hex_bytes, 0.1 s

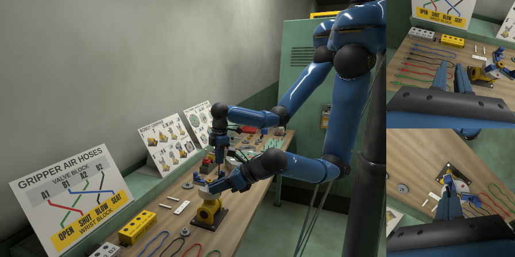R 104 470 1054, 0 100 0, 37 0 -93, 4. L 62 443 774, -74 57 35, 43 0 90, 20. Base. Camera 1542, -1 29 96, 100 3 0

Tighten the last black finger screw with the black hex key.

7FC7F880180B801537FFF800800800800800800CA6800800800
